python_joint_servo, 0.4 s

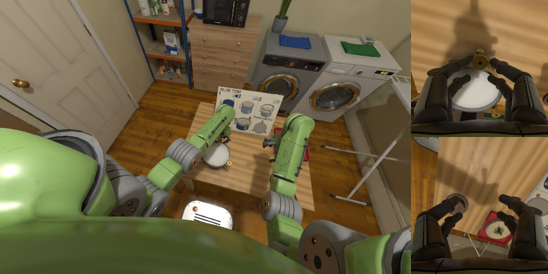R joints 6 -14 59 68 120 148 90, 478 -240 960, 0 0 -100, 91 41 0, 70, tips 18 -43 146, 18 43 147, -18 43 147, -18 -43 146. L joints -19 5 65 14 31 -101 151, 541 38 872, 0 0 -100, 19 -98 0, 35, tips 19 26 147, 18 -25 147, -18 -25 146, -18 25 147. Torso joints 799. Base. Camera 99 17 1630, 49 13 -86, 26 -97 0
right.servo_j([0.107, -0.247, 1.025, 1.188, 2.095, 2.580, 1.563])
right.gripper.move(0.070)
right.move_thumb(0.018, -0.043, 0.146)
right.move_index(0.018, 0.043, 0.147)
right.move_middle(-0.018, 0.043, 0.147)
right.move_ring(-0.018, -0.043, 0.146)
left.servo_j([-0.335, 0.091, 1.127, 0.244, 0.539, -1.754, 2.643])
left.gripper.move(0.035)
left.move_thumb(0.019, 0.026, 0.147)
left.move_index(0.018, -0.025, 0.147)
left.move_middle(-0.018, -0.025, 0.146)
left.move_ring(-0.018, 0.025, 0.147)
torso.move(0.799)
base.move(0.000, 0.000, 0.000)

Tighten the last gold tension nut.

right.move_thumb(0.018, -0.044, 0.146)
right.move_index(0.018, 0.044, 0.146)
right.move_ring(-0.018, -0.042, 0.147)
left.servo_j([-0.336, 0.093, 1.125, 0.243, 0.540, -1.756, 2.634])
left.gripper.move(0.023)
left.move_thumb(0.018, 0.018, 0.147)
left.move_index(0.018, -0.019, 0.147)
left.move_middle(-0.018, -0.021, 0.146)
left.move_ring(-0.018, 0.019, 0.147)
